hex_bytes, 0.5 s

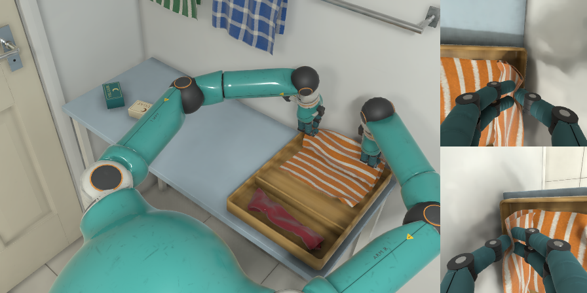R 428 845 870, 27 91 31, -60 42 -68, 0, tips 0 -12 145, 12 5 146, -12 4 147. L 281 845 998, 28 91 32, 59 -42 68, 0, tips 0 10 145, 12 -6 146, -12 -6 146. Base. Camera 966, 1 68 73, 100 -1 0

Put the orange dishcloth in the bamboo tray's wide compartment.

80A93F8A3800800800FF58008008008008008008008008007FF6BD88F7CD80C804FF0800800800800800800800800800800800800
